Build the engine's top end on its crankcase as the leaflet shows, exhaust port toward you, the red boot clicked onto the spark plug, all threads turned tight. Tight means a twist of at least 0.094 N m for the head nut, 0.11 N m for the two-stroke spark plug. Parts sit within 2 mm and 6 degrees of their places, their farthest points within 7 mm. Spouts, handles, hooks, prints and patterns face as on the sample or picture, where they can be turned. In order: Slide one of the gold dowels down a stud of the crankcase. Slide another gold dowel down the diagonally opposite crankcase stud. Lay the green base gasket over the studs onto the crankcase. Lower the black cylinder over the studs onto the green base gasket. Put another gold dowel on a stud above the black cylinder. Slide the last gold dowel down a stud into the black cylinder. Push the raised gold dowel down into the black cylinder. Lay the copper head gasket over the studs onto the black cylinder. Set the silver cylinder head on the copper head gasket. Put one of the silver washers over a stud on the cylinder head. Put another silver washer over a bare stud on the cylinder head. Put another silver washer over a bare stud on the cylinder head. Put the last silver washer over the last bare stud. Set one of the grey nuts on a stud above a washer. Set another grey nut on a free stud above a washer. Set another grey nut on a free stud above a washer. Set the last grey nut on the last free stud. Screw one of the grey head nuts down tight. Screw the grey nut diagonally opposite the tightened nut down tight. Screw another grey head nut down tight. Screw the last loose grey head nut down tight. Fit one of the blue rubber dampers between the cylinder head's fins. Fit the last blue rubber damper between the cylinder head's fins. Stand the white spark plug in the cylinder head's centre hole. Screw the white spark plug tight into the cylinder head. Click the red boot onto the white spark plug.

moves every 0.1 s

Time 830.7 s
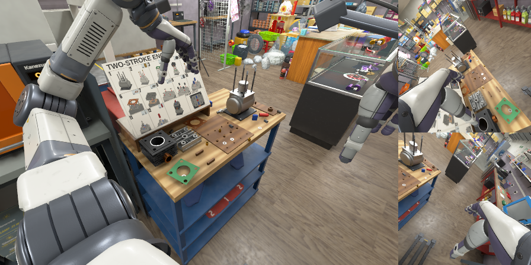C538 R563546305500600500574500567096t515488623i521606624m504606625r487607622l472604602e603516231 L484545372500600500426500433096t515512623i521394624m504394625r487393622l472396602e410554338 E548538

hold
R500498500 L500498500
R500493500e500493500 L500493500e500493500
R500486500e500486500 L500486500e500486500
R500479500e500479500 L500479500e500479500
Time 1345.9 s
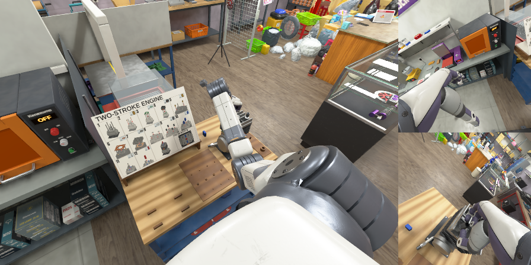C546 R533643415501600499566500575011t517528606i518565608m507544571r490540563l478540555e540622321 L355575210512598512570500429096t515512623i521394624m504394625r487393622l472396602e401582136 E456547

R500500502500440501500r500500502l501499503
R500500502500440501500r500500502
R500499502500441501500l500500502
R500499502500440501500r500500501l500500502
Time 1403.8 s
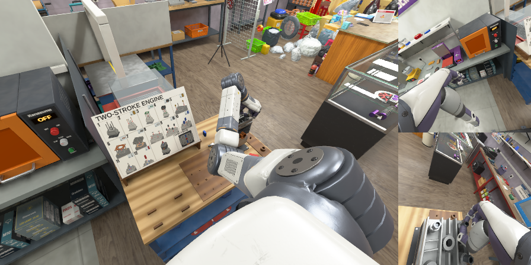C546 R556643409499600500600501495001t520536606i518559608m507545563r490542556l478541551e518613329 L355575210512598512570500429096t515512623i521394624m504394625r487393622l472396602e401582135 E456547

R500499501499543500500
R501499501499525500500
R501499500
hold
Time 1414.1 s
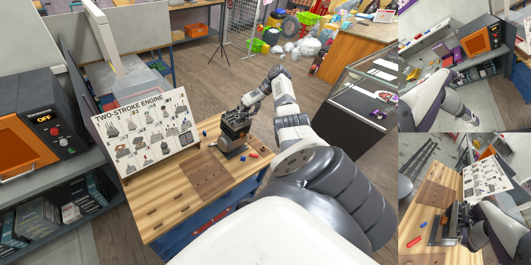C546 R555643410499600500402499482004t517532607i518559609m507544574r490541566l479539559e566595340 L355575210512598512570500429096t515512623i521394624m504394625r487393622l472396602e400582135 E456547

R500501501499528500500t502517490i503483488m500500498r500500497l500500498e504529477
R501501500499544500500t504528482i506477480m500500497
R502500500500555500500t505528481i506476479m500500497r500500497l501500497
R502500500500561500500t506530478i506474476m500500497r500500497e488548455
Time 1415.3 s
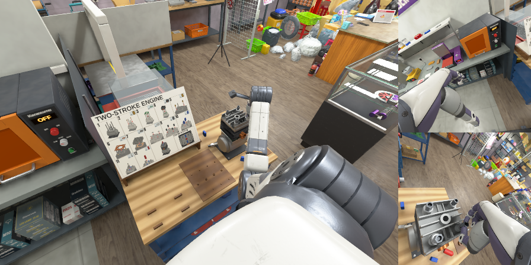C547 R557643409499600500539501592001t517535606i519559608m507544564r490541557l479541552e538628312 L355575210512598512570500429096t515512623i521394624m504394625r487393622l472396602e401582135 E456547

R499500499499561500500m500501499r499501499l500501499
R499500499499562500500
R499500499499562500500e468472534
R499500499499562499500
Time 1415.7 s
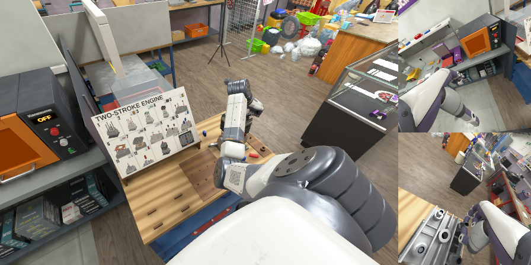C546 R556643409499600500594501535001t517535606i519558608m507545563r490542556l478542551e522621321 L355575210512598512570500429096t515512623i521394624m504394625r487393622l472396602e401582135 E456547

R499500500499560499500
R500500500499553500500
R500500500499543500500
R501499500500526500500
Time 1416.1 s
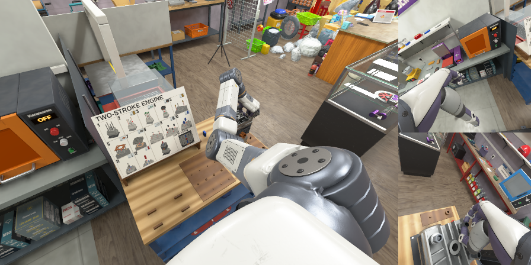C547 R556643409500600500594500466001t517535606i519558608m507545563r490542556l478542551e518606336 L355575210512598512570500429096t515512623i521394624m504394625r487393622l472396602e401582135 E456547

R501499499
Rt505525481i506475479r500501499
Rt506527478i507473476
hold
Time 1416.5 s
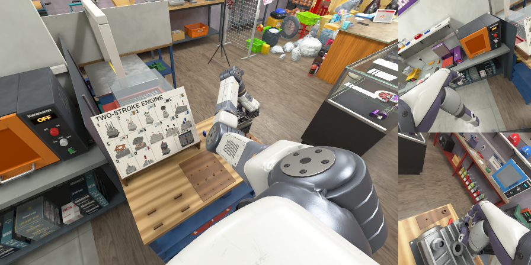C547 R555643409500600500590500457001t518535606i519558608m507545563r490542556l478542551e518604338 L355575210512598512570500429096t515512623i521394624m504394625r487393622l472396602e401582135 E456547

Rt502516491i503484490
R501500500500498501500t499500500i500499500r500499500
R502500500500491501500t499498500i500502500
R502500500501478501500t499496500i499505500
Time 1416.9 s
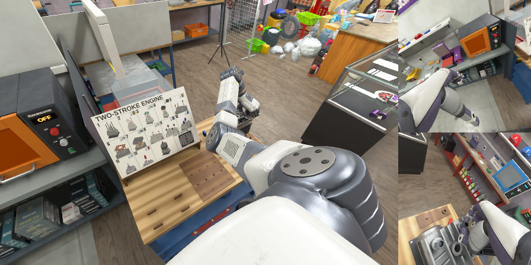C547 R556643409500600499591500458002t518534607i519558608m507545563r490542556l478542551e518604338 L355575210512598512570500429096t515512623i521394624m504394625r487393622l472396602e401582135 E456547

R502500500501463500500t500494500i499507500m500499503r500499502l500499501
R501500500501449500500i499505500m500499506r500499504l501497503
R501500500501441500500t500498500i500502500m500500506r500499507l501498505
R501500500501438500500m500500506e523538459
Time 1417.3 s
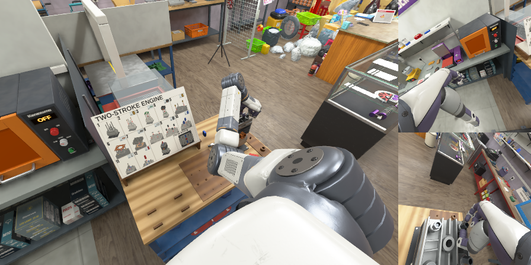C547 R556643409499600500598501518011t517528607i517565608m507544568r490540560l479539554e520617325 L355575210512598512570500429096t515512623i521394624m504394625r487393622l472396602e401582135 E456547

R502500501501438500500t500501500m499500505l500500502
R501500502501437500500m499499504r500500502l500500503
R501500502501437500500r500500502
R501500502501437500500m500500501r500500502
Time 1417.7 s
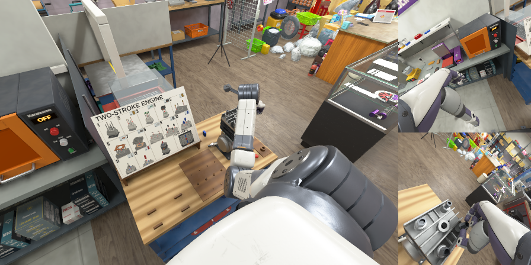C546 R556643409500600499553501585010t517529607i518565608m506543573r490540564l478539558e533627314 L355575210512598512570500429096t515512623i521394624m504394625r487393622l472396602e400582135 E456547

R500499502501438501500r500500502l501500502
R500499501501438501500
R500500501500437501500
R500500502500437501500
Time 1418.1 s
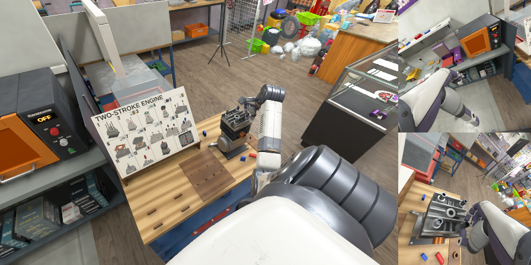C546 R556643410501600500485500599010t517529607i518565608m506543574r490540566l479539560e553625313 L355575210512598512570500429096t515512623i521394624m504394625r487393622l472396602e400582135 E456547

R499500502500437502500
R499499501500438502500e531464534
R499499500500438502500
R498499501500437501500
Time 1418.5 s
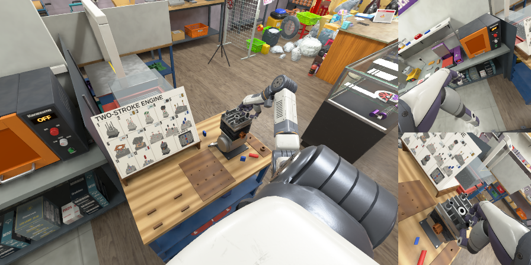C546 R555643410500600500412500547010t517529607i518565608m506543574r490540566l479539560e566612325 L355575210512598512570500429096t515512623i521394624m504394625r487393622l472396602e400582135 E456547

R499499500500443501500
R500499500500451501500
R501499499500466501500
hold
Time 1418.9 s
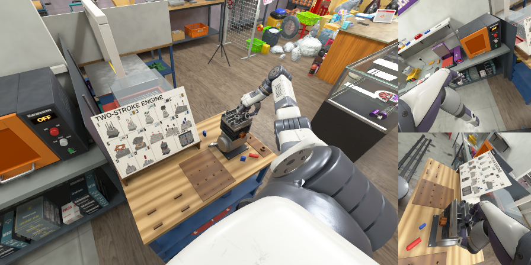C547 R555643410499600500401499484010t517529607i518565608m506543574r490540566l479539560e566595339 L355575210512598512570500429096t515512623i521394624m504394625r487393622l472396602e400582135 E456547

R501500499500495500500
hold
hold
Rt500505500i500495500
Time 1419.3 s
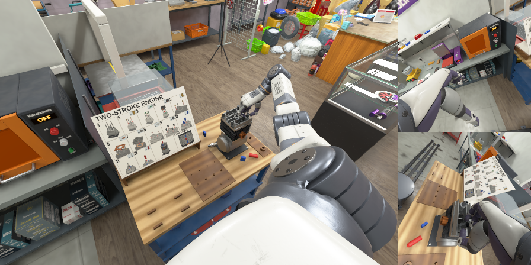C546 R555643410499600500402499479010t517529607i518565608m506543574r490540566l479539560e566593341 L355575210512598512570500429096t515512623i521394624m504394625r487393622l472396602e400582135 E456547

R500500501500501500500
R500500500500502500500i500495500
R500500500500504500500t500500499i501495500
R499500500500515500500t500497500i501494500
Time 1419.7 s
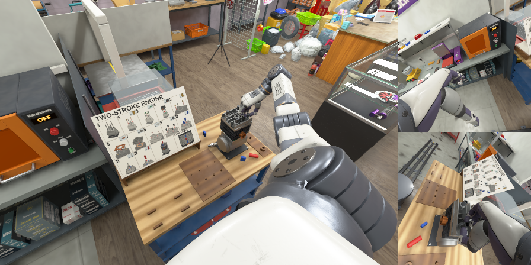C547 R556643410499600500402499482004t517533607i518560608m506543574r490540566l479539560e566594340 L355575210512598512570500429096t515512623i521394624m504394625r487393622l472396602e400582135 E456547

R499500500500528500500t501503497i501494497
R501500500500544500500t502518490i503484489m500500498r500500497l500500498e504544464
R503500500500555500500t504529480i505477479m500500497l500500497
R503500499500561500500t505531477i507474475m500500497r500500497l501500497
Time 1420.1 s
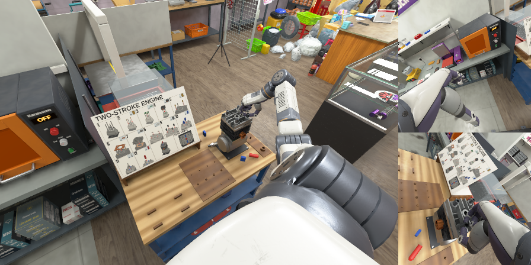C547 R555643410500600500402500522003t518533606i519557608m506543573r490540565l479539559e567608328 L355575210512598512570500429096t515512623i521394624m504394625r487393622l472396602e400582135 E456547

R502500498499562500500t504532476i507471474m500500497r500500497l501501497e481543459
R501500497499562500500m500500497r500500497
R500500497499563500500i508470473m500500497r500500497l500500498
R499500498499563499500m500500497r500500497l500500498e457525479
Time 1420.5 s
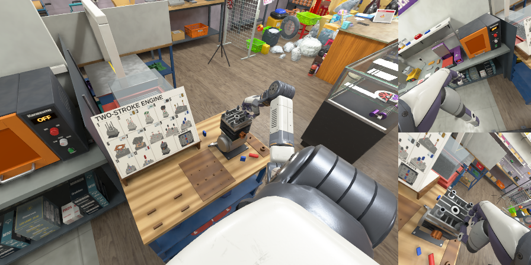C546 R557643410499600500458500591000t520537606i518560609m506544568r490540561l479540555e559623314 L355575210512598512571500429096t515512623i521394624m504394625r487393622l472396602e400582135 E456547

R499500499499562499500
R499500500499562499500t502527477i508468472m500500497r500501497l500501498
R499500500499562499500
R499500500499562500500
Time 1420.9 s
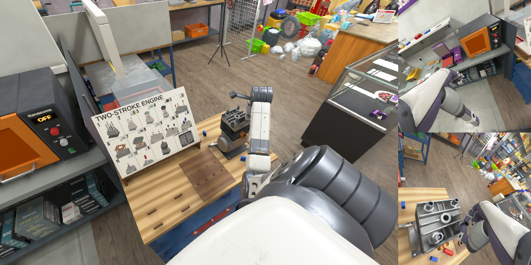C546 R557643409499600500537500593000t520537606i518560609m506544565r490541557l479540552e541628312 L355575210512598512570500429096t515512623i521394624m504394625r487393622l472396602e401582135 E456547

R499500500499563500500m500501498r500501499l500501499
R500500500499562499500
R500500500498562499500
R500500500498562500500r499501499
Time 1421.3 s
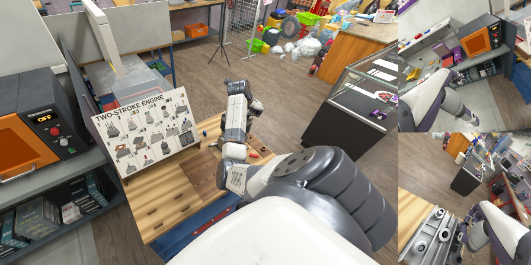C546 R556643409499600501593500536000t520537606i518560609m506545563r490542557l478541551e524621321 L355575210512598512570500429096t515512623i521394624m504394625r487393622l472396602e401582135 E456547

R500500500498561500500
R501500500499554500500
R501499500499543500500
R501500500500500500500
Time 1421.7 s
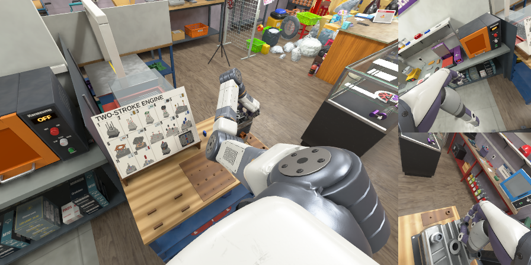C547 R556643409500600501596500473000t519537606i518560609m506545563r490542556l478541551e518607335 L355575210512598512570500429096t515512623i521394624m504394625r487393622l472396602e401582135 E456547

R502500499
hold
hold
hold
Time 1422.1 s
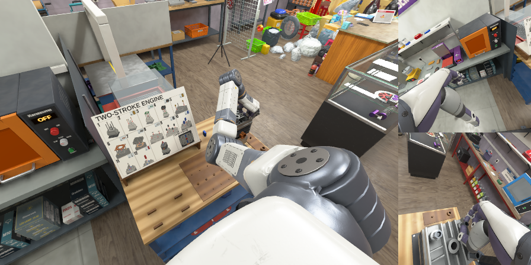C546 R556643409500600501598500479000t520537606i518560609m506545563r490542556l478541551e518610333 L355575210512598512570500429096t515512623i521394624m504394625r487393622l472396602e401582135 E456547

R502500500500502501500
R501500500500513501500
R501500500499524501500
R501500500499521500500
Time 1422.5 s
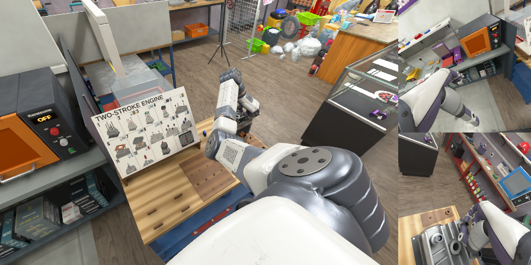C546 R555643409500600501594501465000t519537606i518560609m506545563r490542556l478541551e518606336 L355575210512598512570500429096t515512623i521394624m504394625r487393622l472396602e401582135 E456547

R501500499499511500500
hold
Ri508468471r500501500
hold
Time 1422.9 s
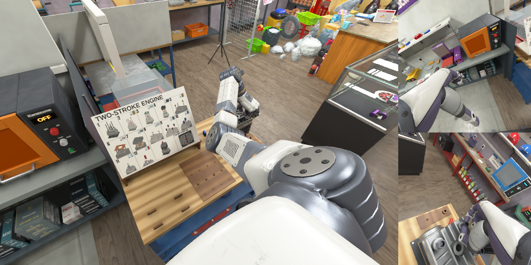C547 R555643409501600501590500456001t518537606i518560609m506545563r490543556l478541551e518603338 L355575210512598512570500429096t515512623i521394624m504394625r487393622l472396602e401582135 E456547

R501500499500504501500
R501500499500510501500
R501500498499512501500
R501500498499508501500
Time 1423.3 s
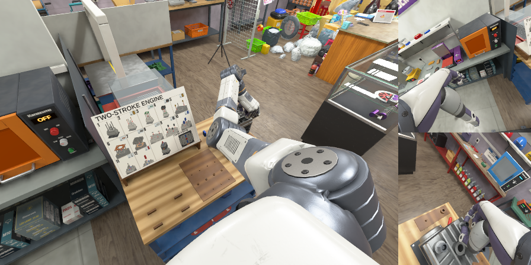C547 R555643409500600501585500447001t517536606i518560609m506545563r490543556l478541551e519601340 L355575210512598512570500429096t515512623i521394624m504394625r487393622l472396602e401582135 E456547

hold
hold
R501499499500500500500
hold
hold
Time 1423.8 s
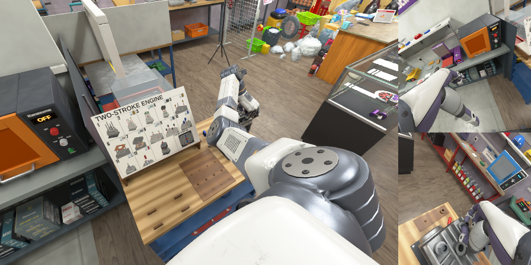C547 R555643409501600501584500446001t516536606i518560609m506545563r490543556l478541551e519600341 L355575210512598512570500429096t515512623i521394624m504394625r487393622l472396602e401582135 E456547

hold
R501500499500500500500
hold
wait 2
Rt505527480i507469473
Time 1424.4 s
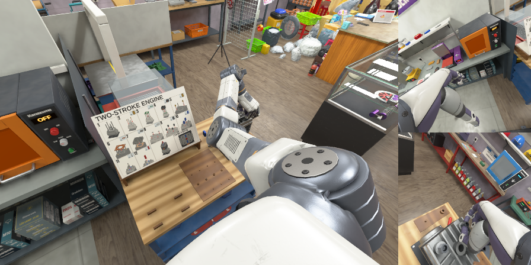C547 R556643409501600502584500446001t516536606i518560609m506545563r490543556l478541551e519600340 L355575210512598512570500429096t515512623i521394624m504394625r487393622l472396602e401582135 E456547

Rt502514491i503482489
Rt500499500i500499500
Rt500498500i499503500
R500500501t500497500i499506500
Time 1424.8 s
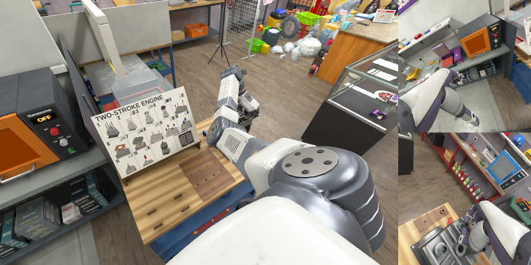C546 R556643409501600502584500446004t516533607i518561609m506545563r490543556l478541551e519601341 L355575210512598512570500429096t515512623i521394624m504394625r487393622l472396602e400582135 E456547

Rt501493501i499509500m500499503r500499502l500499501
Rt501493501i499504500m500499507r500497504l501497503
Rt501496499i500501499m500498507r500498506l501498505
Rt501500499i500499499m500500506r500500504l500499503
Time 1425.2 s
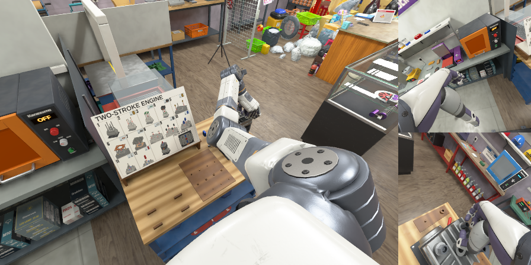C546 R555643409501600501584500446013t517527607i517566608m506543569r490540560l479539554e519600341 L355575210512598512570500429096t515512623i521394624m504394625r487393622l472396602e400582135 E456547

R500496500t500501499m500501505r500500503l500500502
R500492499499500501500t500501500r500500502l500500502
R500488499m500500502r500500502e494495502
R500488499r500500502l501500502e492493502
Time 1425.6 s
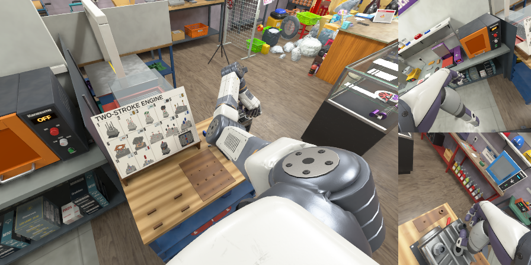C547 R556640409500600501584501446012t517528606i518566608m506544574r490541564l478539558e518599341 L355575210512598512570500429096t515512623i521394624m504394625r487393622l472396602e400582135 E456547

R499492499r500500502l501500502e492495502
hold
hold
hold
R500495500t499493501i499506500
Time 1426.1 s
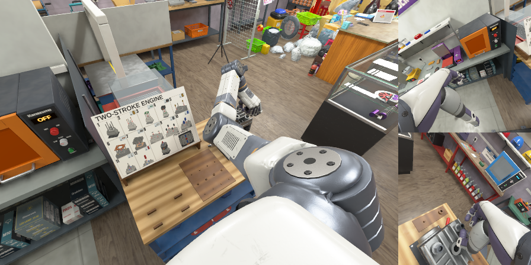C547 R555639409500600500584500446012t517528606i518566608m506543574r490541565l479539559e516598342 L355575210512598512570500429096t515512623i521394624m504394625r487393622l472396602e400582135 E456547

R501491499500498500500e495499499
R501491496500493501500t499495500i499505500e491505493
R502494492500487501500
R504497487500479501500
